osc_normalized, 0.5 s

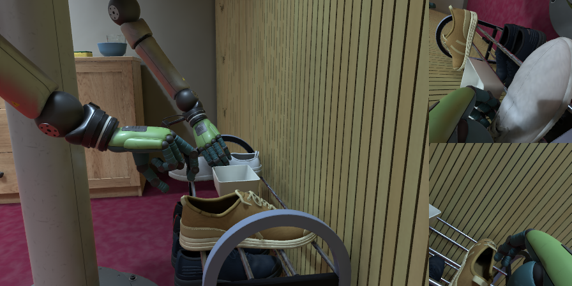R 346 -108 533, 39 21 -90, 85 28 44, 37, tips 15 21 124, 23 72 125, 7 73 125, -10 40 66, -21 39 59. L 339 301 444, 47 27 -84, -27 95 15, 53, tips 15 -11 125, 21 -83 125, 4 -76 125, -13 -74 122, -28 -76 110. Camera 536 -641 727, -21 95 -22, 98 21 -2

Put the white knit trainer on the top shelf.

[-0.276, -0.361, 0.361, -0.001, -0.251, -0.090, 0.23, 0.000, 0.000, 0.000, 0.000, 0.000, 0.000, 0.000, 0.000, 0.000, 0.000, 0.000, 0.000, 0.000, 0.000, 0.000, 0.000, 0.000, 0.000, 0.000, 0.000, 0.000, 0.21, 0.000, 0.000, 0.000, 0.000, 0.000, 0.000, 0.000, 0.000, 0.000, 0.000, 0.000, 0.000, 0.000, 0.000, 0.000]
